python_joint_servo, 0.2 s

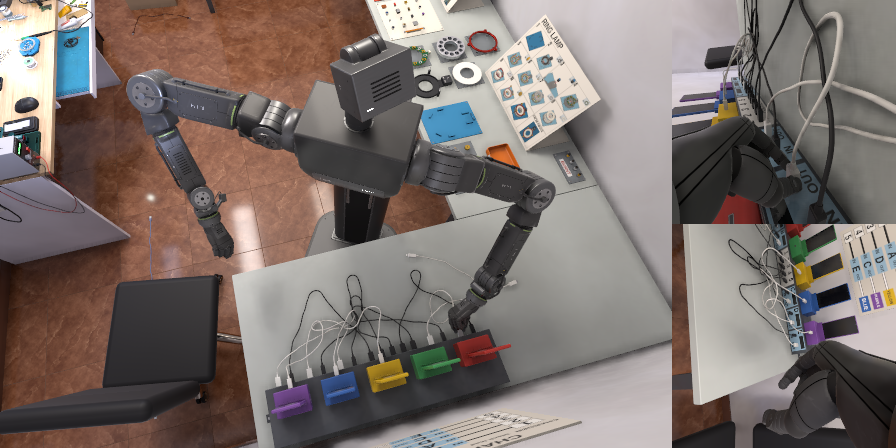R joints 2 101 -54 128 143 7 -113, 337 -340 966, 39 -18 -90, 42 91 0, 15, tips 13 20 105, 13 59 105, 6 37 62, -8 34 55, -18 33 50. L joints -43 58 -5 93 10 14 -27, 321 444 822, 64 36 -68, -44 90 5, 4, tips 14 -28 104, 13 -51 106, 6 -38 53, -9 -36 47, -18 -35 43. Torso joints 856. Base. Camera 584 119 2103, -36 -12 -93, -30 95 -1
right.servo_j([0.031, 1.770, -0.950, 2.237, 2.499, 0.116, -1.975])
right.gripper.move(0.015)
right.move_thumb(0.013, 0.020, 0.105)
right.move_index(0.013, 0.059, 0.105)
right.move_middle(0.006, 0.037, 0.062)
right.move_ring(-0.008, 0.034, 0.055)
right.move_little(-0.018, 0.033, 0.050)
left.servo_j([-0.752, 1.014, -0.079, 1.616, 0.170, 0.237, -0.478])
left.gripper.move(0.004)
left.move_thumb(0.014, -0.028, 0.104)
left.move_index(0.013, -0.051, 0.106)
left.move_middle(0.006, -0.038, 0.053)
left.move_ring(-0.009, -0.036, 0.047)
left.move_little(-0.018, -0.035, 0.043)
torso.move(0.856)
base.move(0.000, 0.000, 0.000)

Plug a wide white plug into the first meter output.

right.servo_j([0.034, 1.770, -0.953, 2.237, 2.498, 0.115, -1.974])
right.move_middle(0.006, 0.036, 0.061)
right.move_little(-0.018, 0.033, 0.049)
left.servo_j([-0.757, 1.013, -0.075, 1.621, 0.170, 0.235, -0.479])
left.gripper.move(0.003)
left.move_thumb(0.014, -0.027, 0.104)
left.move_index(0.013, -0.052, 0.106)
left.move_middle(0.006, -0.038, 0.054)
